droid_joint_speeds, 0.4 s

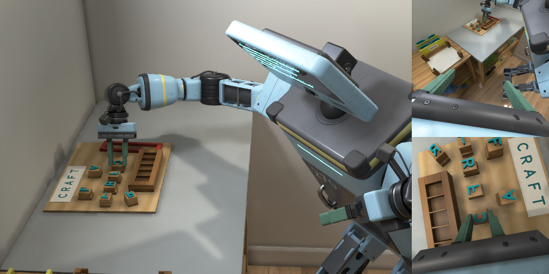R joints 63 79 -22 76 -79 86 -67, 484 -584 39, 23 35 -91, 84 -54 0, 32. L joints 44 89 30 118 -37 84 -50, 352 310 331, 18 -76 -62, -97 -3 -24, 110. Torso joints 324. Base. Camera 1004 1005 993, -41 -78 -47, -88 48 -4

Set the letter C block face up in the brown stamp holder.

[-0.08, 0.29, 0.09, 0.19, 0.25, 0.05, 0.09, 0.78, 0.00, -0.01, 0.00, 0.00, 0.00, 0.01, 0.01, 0.00, 0.000, 0.000, 0.000, 0.000]
